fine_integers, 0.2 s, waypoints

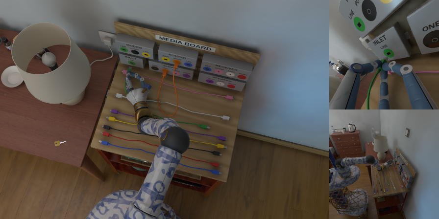R 729 127 836, 91 41 -6, 13 -41 -90, 5, tips 0 -15 146, 3 2 142, -12 7 146. Base. Camera 92 -105 2248, 33 4 -94, 12 -99 0
72925,12656,83602,-16617,6165,-11905,512,0,-1470,14622,303,188,14166,-1168,662,14585,0,0,0

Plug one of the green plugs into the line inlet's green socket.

73339,12674,83590,-16592,6014,-11928,0,-100,-176,13984,292,98,14065,228,-839,13488,4,-3,-1
